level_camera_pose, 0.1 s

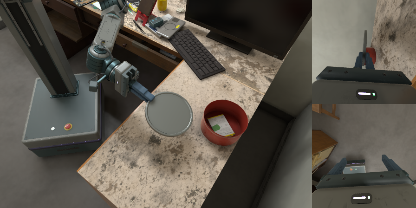R -729 504 56, 0 100 0, -99 0 -15, 110. L -17 517 382, 78 21 -59, -17 98 13, 9. Camera 642, 0 82 57, 100 -1 0
R318626264500600500401500485110 L496629346578521441483598513009

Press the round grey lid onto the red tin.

L513630346578521442483598513000
